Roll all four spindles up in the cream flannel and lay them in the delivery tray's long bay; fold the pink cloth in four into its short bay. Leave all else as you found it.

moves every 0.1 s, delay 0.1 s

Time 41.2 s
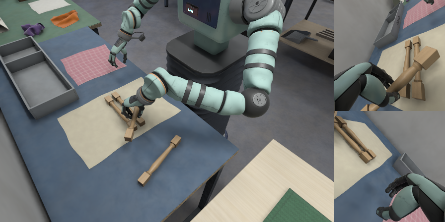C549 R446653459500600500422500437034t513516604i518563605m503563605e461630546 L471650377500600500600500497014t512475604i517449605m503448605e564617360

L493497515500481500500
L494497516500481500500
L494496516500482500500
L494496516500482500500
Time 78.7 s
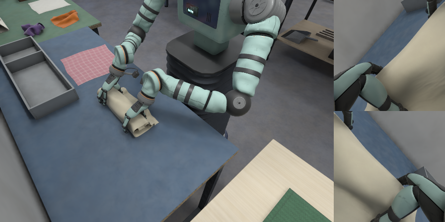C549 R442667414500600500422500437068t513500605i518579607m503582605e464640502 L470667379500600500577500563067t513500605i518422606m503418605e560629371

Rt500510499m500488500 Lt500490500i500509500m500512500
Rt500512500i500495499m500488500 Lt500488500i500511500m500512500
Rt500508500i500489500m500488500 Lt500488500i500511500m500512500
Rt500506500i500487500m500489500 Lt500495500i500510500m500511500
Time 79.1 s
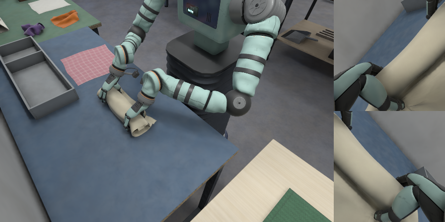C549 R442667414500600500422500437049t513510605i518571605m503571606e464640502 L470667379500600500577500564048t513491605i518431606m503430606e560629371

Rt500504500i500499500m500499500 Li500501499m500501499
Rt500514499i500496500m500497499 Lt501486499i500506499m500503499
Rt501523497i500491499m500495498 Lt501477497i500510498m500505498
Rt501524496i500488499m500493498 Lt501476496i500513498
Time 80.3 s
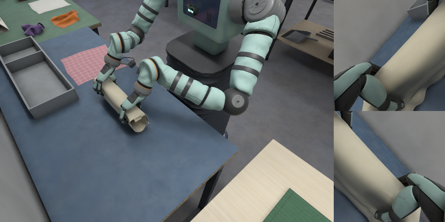C549 R438649411500600500422500437047t512511605i517569605m503570605e461636494 L467649376500600500577500563047t513490605i518431605m503431605e554624369

R482453486e487478471 L482453486
R482453486e487476471 L483453486
R484455487 L484455487
R489466491t502523495i500486498 L488466490
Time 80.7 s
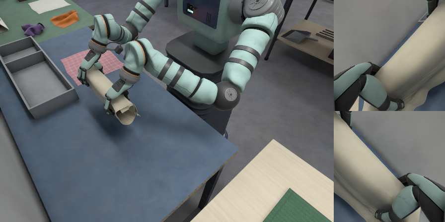C549 R430630405501600500422500437047t512511604i517569605m504570606e456626482 L459630370500600501577499563047t512490605i518431605m503431605e544613366

R493477495 L493477494
R497488498 L498488499
L500495501
Rm500491498
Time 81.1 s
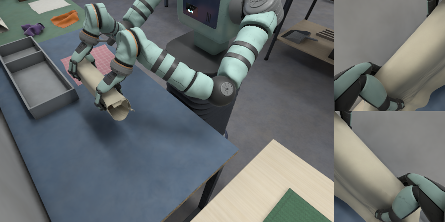C549 R428624403500600500422500437046t513511604i518570605m504570606e455622478 L456624368500600500577500564047t512490605i518431605m503431605e541609365

L501498501
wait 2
R502498501
hold
L502497502
hold
L501498501
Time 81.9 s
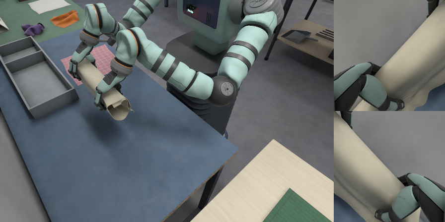C549 R428624403500600500422500437046t513511604i518569605m504569605e455623478 L457624368500600500577500564047t512490605i518431605m503431605e541609365

hold
hold
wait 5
B500496500
B500488500
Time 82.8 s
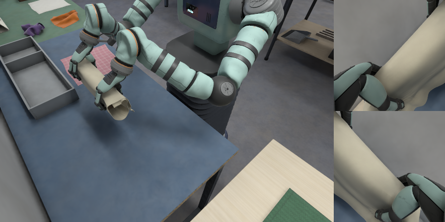C549 R428624403500600500422500437046t513511604i518569605m504569605e455623479 L456624368500600501577500563047t512490605i518431605m503431605e541609366

B499478500
B499469500
B499460500
B499452500
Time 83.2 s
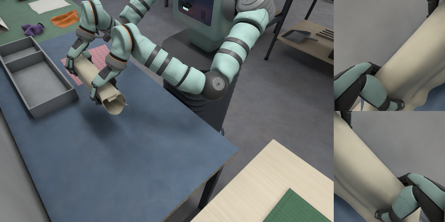C549 R420624413500600500422500437046t513511604i518569605m504569605e446623489 L448624379500600500577500563047t512490605i518431605m503431605e532609376

B499445501
B499440501
B499437500
B498435500
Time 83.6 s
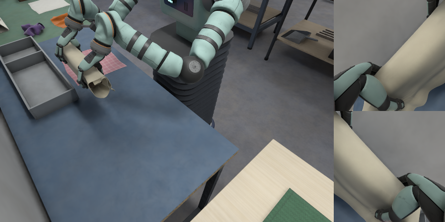C549 R404624434500600500422500437046t513511604i518569605m504569605e430623509 L432624399500600500577500564047t512490605i518431605m503431605e517609397

B498434500
B499434500
B499436501
B498440501
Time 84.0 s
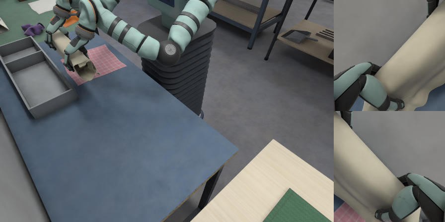C549 R385624457500600500422500437046t513511604i518569605m504569605e412623532 L414624422500600500577500564047t512490605i518431605m503431605e499609419

B499445500
B499451500
B499459500
B499468500
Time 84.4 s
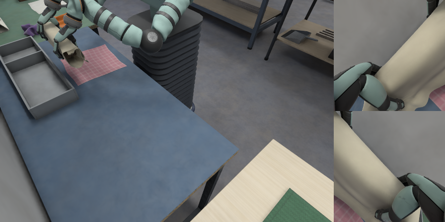C549 R371624474500600500422500437046t513511604i518569605m504569605e398623549 L400624440500600500577500564047t512490605i518431605m503431605e485609437

B500477500
R504497498 B500486500
hold
hold
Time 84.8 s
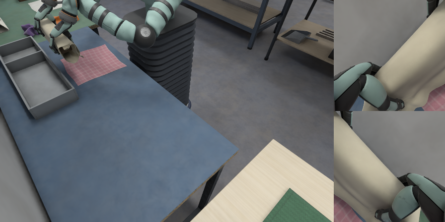C549 R367624480500600500422500437046t513511604i518569605m504569605e394623554 L395624445500600500577500564047t512490605i518431605m503431605e481609442

B500500500
hold
R499499503 L499499503
R499505503e509512493 L499505503e498508500
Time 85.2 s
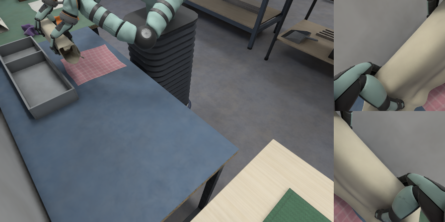C549 R367624479500600500422500437046t513511604i518569605m504569605e394623554 L396624444500600500577500564047t512490605i518431605m503431605e480609442

R500514501e520527484 L500514501e497518499
R501521499e526535480 L501520500e496526499
R501520499e529533478 L501520499500500500500e496526498
R502516500e531528475 L502517500e496523497
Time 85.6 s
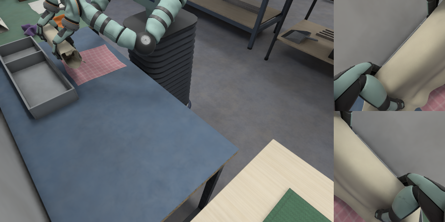C549 R367633479501600500423500437046t513511604i518569605m504569605e405637547 L395633444500600501577500564047t512490605i518431605m503431605e479620442

R502508502e533519472 L502508502e496517497
Re529506477
hold
hold
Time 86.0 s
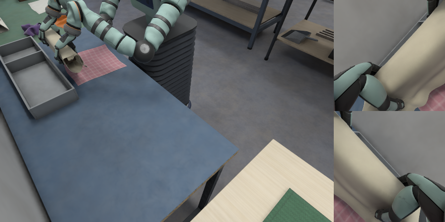C549 R367636479500600500423500437046t513511604i518569605m504569605e416641538 L396635444500600500577500564047t512490605i518431605m503431605e478624441

L501499502
hold
hold
hold
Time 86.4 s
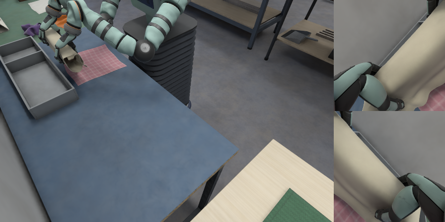C549 R367636479500600500422500437046t513511604i518569605m504569605e416641538 L396636444500600500577500564047t512490605i518431605m503431605e479624441

hold
hold
R495498496 L495498496
R486499489e475492505 L486499489
R475500480e456483510 L474500481
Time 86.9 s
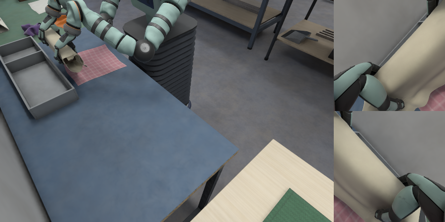C549 R366636477500600500423500437046t513511604i518569605m504569605e411639539 L394636443500600500577500564047t512490605i518431605m503431605e477623441

R465502473500499500500e447472510 L465501474
R460502469e449461506 L461502470t502477496
R460503468499499500500e456453501 L460503469
R464509472e469453497 L465510472
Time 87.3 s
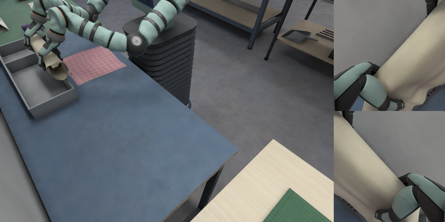C549 R350638464500600501423501436046t513511604i518570605m504569605e390623541 L378637430501600501577498564047t512490605i518431605m503431605e466613444

R469518478e486462490 L471520477
R480528487 L483529485
R492536495 L494536493
R500537499 L500537499
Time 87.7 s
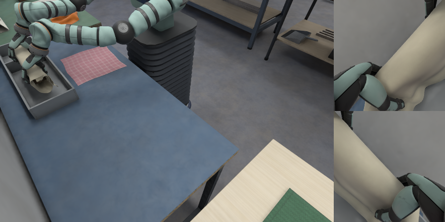C549 R338651456501600501423501436046t513511604i518570605m504569605e388614538 L367651421501600501577499564047t513490605i518431605m503431605e458609451

R503533502 L504532502499499501500
R507524505 L507524505
R509517508 L509517507
R510513508 L510512508
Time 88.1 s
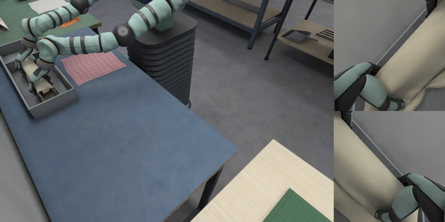C549 R339662457500600500423500436046t513511604i518570605m504569605e389621540 L368662422500600500577500564047t513490605i518431605m503431605e460616452

R509510507 L509509507
R506505505 L506505504
hold
Rt502523495
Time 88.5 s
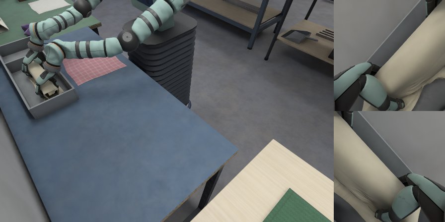C549 R342666459500600500423500436046t513511604i518569605m504569605e390624542 L370666424500600500577500564047t513490605i518431605m503431605e462619452

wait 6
R501499501t501520497i499488499m500493499 Lt501480497i499512499m500506499
Rt500506501i500498501m500501500 Lt500494500i500501501m500498500
Rt500490501i500510501m500511500 Lt500509501i500491501m500489501
Rt500484500i500513500m500514500 Lt500515500i500486500m500486500
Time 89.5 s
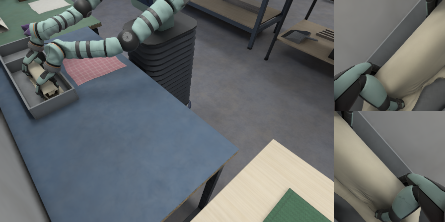C549 R342666459500600500423500436047t513511605i518571606m504570605e390624542 L370666424500600500577500564048t513490605i518430606m503429605e462619452

Rt500482499i500514499m500514500 Lt500517499i500486499m500488500
Rt500489499i500510498m499511499 Lt500514497m501493499
Ri500506498m499508499 L501499501t500509497i500498499
Rt500501500i500503499 Lm500499500
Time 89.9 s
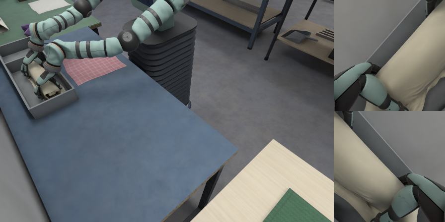C549 R342666459500600500423500436079t513494605i518586605m503584605e390624542 L370666424500600500577500564079t513507604i518415605m503416605e462619452

R501494501t500501500i500500501 L501494501t499503499i500501500m500501500
R501486501t500503501i500495502m500498501 L501485501t499497501
R501474501t500507502i500491502m500495501 L502472501t500495502m500501500
R501461502t500511502i500489502m501493501 L502458501
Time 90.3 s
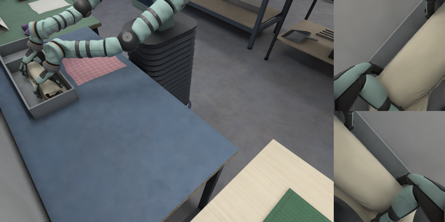C549 R342663458500600500423500436078t513496605i518585605m503587605e389623542 L370662424500600500577500564081t512509603i518416605m504416605e463617450

R504455502500498500500t500513502i500490501m501494500 L505454506500503500500t500491501i500506500m500506500e502486489
R508457503500494500500t500495499i500503499m500501500 L511459514500508500500t500487500i500512500m500511500
R512468504500489500500t500498500i500501500m500499500 L516473521500513500500i500512500m500512500
R515486505500485500500t500493498i500502499m500496500e494502509 L520490526500516500500t500490500i500511500m500511500
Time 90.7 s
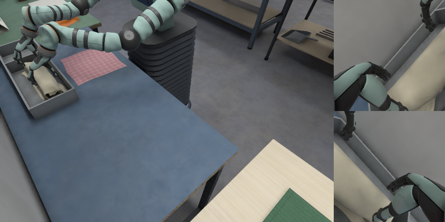C549 R344645459500600500428500431065t513503606i518578606m504582606e387621543 L373645428500600500582501558061t513498605i518424605m504424605e467616444

R516498506500483500500t500504498i500493499m500489500 L522501529501518500500t500495500i500505500m500505500
R516501507500482500500i500492499m500488500 L523503530501519500500t500498500i500501500m499500500
R517501506499482500500t500506499i500491500m500490500 L523503530501519500500t500493500i500503500m500501500
R517501506499482500500t500507500i500496500m500495500 L523504530501519500500t500499500i500501500m500502500
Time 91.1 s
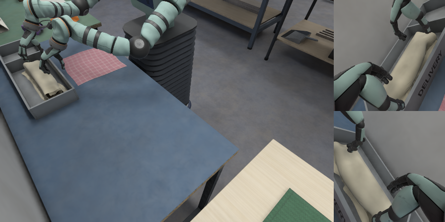C549 R350644461499600500448499414055t513504605i518572605m504572606e385625548 L382645440499600500594501534048t513491605i518431605m503430605e477623441

R517501506500482499500t500504500i500497500m500497500 L523504530500520500500t500496500i500504500
R517501506500482499500t500504500 L522503530500519500500t500501500i501500500
R516501506500483500500t500501500i500498500 L522503530501519499500i500499500
R516501507500483500500t500509499i500493499m500496499 L523504530501519499500t500501500i500499500
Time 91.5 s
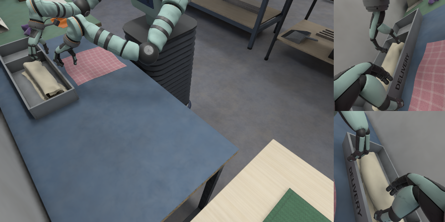C549 R358645464500600499474499403046t513510605i518568605m504568606e385628552 L392646453498600500600502505043t513489605i518433605m503432605e485627439

R517501507500482499500t500501500i500499500m500499500 L522504530501519500500
R517501506500482499500i500501500m500501500 L522504530501519500500
R517500505499482500500 L523503530501519500500
R517500506499482500500i500502500 L522503530501519500500
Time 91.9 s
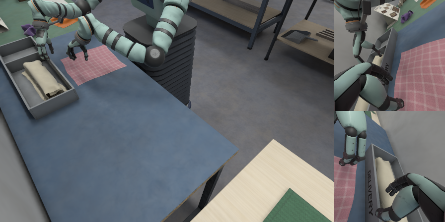C549 R366646466500600498505498400043t513512605i518567605m504567605e385630554 L403649467498600500596502473044t513489605i518433605m503432605e491630438

R516501506500483500500 L522504530501519500500
R516501506500483500500 L522503530500519500500
R517501506500482499500 L523503530500519499500e505506503
R517501506500482499500 L522503531501519499500
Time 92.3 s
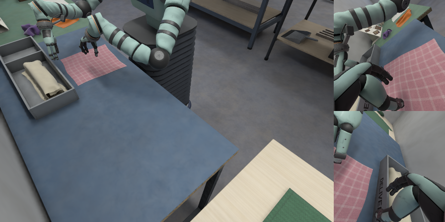C549 R373647469501600498532498405044t513511605i518567605m504568605e385630555 L413650480498600501585502447044t513489605i518433605m503432605e494633439

R517501506500483500500 L522503531501519500500
R516502506500483500500 L522504530501519500500
R514510504500486500500 L520507529501518500500
R511524500500491500500 L518512528500517500500
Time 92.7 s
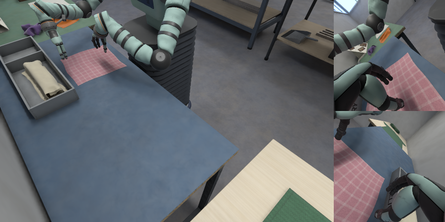C549 R379649470501600497552497415044t513511605i518567605m504568605e386631554 L421652492498600502569503428044t513489605i518433605m503432605e496635440

R507528498500495500500e513511495 L512516522500512500500e501514512
R504522498 L504517513501505500500
R503513499 L500513506
R502505500
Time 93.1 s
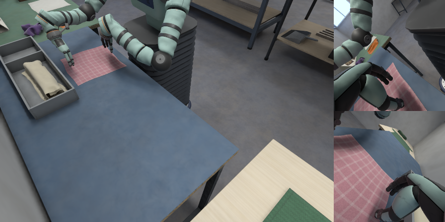C549 R382660470501600498558497418044t513511605i518567605m504568605e391635553 L425660499498600503558503418044t513489605i518433605m503432605e497640445

L501500501
R500498501
hold
hold
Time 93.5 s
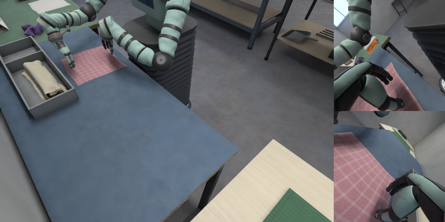C549 R382661469501600498558497418044t513511605i518567605m504568605e391635554 L425660500498600503558503419044t513489605i518433605m503432605e497640445

R499504499 L498504499
R497509498 L497510498
R497511498 L497512499
R498511499 L498512499
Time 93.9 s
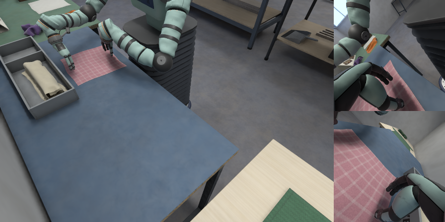C549 R381665468501600498558497418044t513511605i518567605m504568605e391636553 L423665499498600503558503419044t513489605i518433605m503432605e498642446

R499510500500500500500 L500511500499501500500
R501508501 L501509501
R501504501 L501504501500500500500
hold
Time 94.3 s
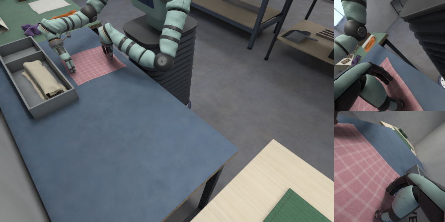C549 R380668468501600498558498418045t512511605i518567605m504568605e392636552 L423668499499600502557503418045t512489604i518433605m503432605e498643447

L500502500
Rt501503500i500497500m500497500 Lt501497500i500503500m500503500
Rt501505500i500495500m500495500 Lt501495500i500505500m500505500
Rm500495500 Li500505500m500505500
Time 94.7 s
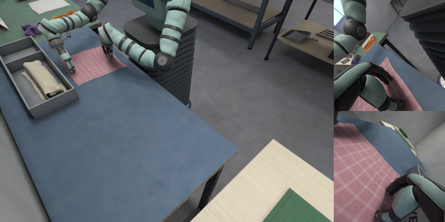C549 R380668468501600498558498418041t512511605i518564605m504565605e392636552 L423668499499600502557502418041t512489604i518436605m503436605e498643447

Ri500495500m500495500 Li500505500m500505500
Rt500505500i500495500m500495500 Li500505500m500505500
Ri500495500m500495500 Lt500495500i500505500m500505500
Rt500505500i500495500m500495500 Lt501500500i500505500m500505500
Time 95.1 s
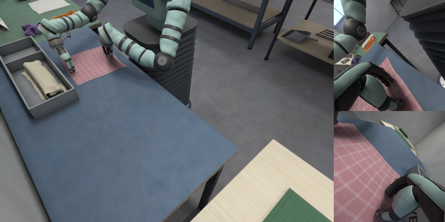C549 R380668468501600498558498418033t512514605i518559605m504560605e392636552 L423668499499600502557502418035t512488604i518441605m504441605e498643447

Rt500505500i500495500m500495500 Li500506500m500505500
Rt500505500i500495500m500495500 Li500506500m500505500
Rt501506500i500495500m500495500 Li500506500m500505500
Rt501506500i500495500m500494500 Lt500499500i500506500m500505500
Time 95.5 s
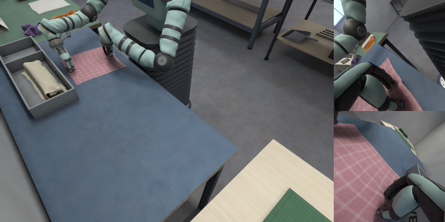C549 R380668468501600498558498418023t512517605i518553605m504553606e392636552 L423668499499600502557502418029t512489604i518448606m504447605e498643447

Rt500506500i500494500m500494500 Li500506500m500505500
Rt500506500i500494500m500494500 Li500506500m500505500
Rt500506500i500494500m500494500 Li500507500m500505500
Rt500507500i500494500m500494500 Li500507499m500505500
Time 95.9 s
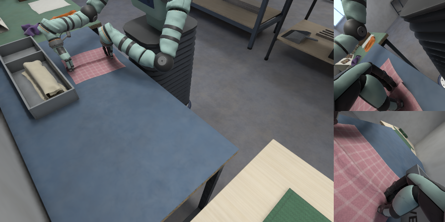C549 R380668468501600498558498418013t512522605i518547606m504547606e392636552 L423668499499600502557503418024t512489604i518453606m504452605e498643447

Rt500507499i500494499m500494499 Li500507498m500505500
Rt500507499i500493498m500494499 Li500507498m500505500
Rt500507500i500494498m500494500 Lm500505500
Lm500505500
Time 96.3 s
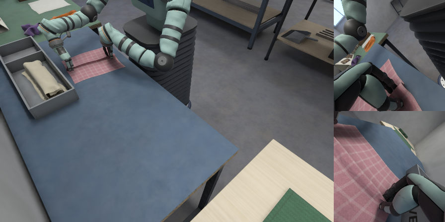C549 R380668468501600498558498418001t513527605i518541605m504540605e392636552 L423668499499600502557502418016t512489604i518461604m504459605e498643447

Rt500502499i500501500m500500499 Lt501490500m500501499
Rt501510497i499495498m500496498 Lt501483498i499505498m500503498
Rt501516495i499491497m500494497 Lt502478496i498508496m500504497
R501500501t502519494i498489496m500493497 L500501501t502481496m500505498
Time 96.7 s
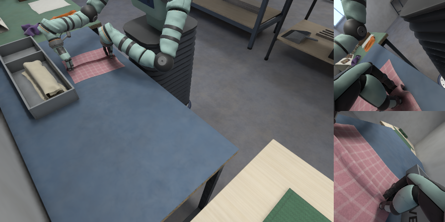C549 R380668468501600498558498418000t513528605i518541605m503540606e392636552 L423668499499600502557502418002t513478603i517465603m503463603e498643447

R501495501 L500495501i499506497m501505499
R501490501i499489495 L500490501t501486497
R501486501 L500487501
R501486502 L501486501e496496498
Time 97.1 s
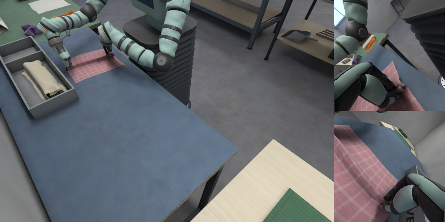C549 R380665468502600498558497418000t511527605i515539604m502539606e391635552 L423665499499600502557503418000t512476604i516464603m505464604e497642446

R501491502 L501491501i500508496m499503498
Rm502494497 L501496501
hold
Lt502487496
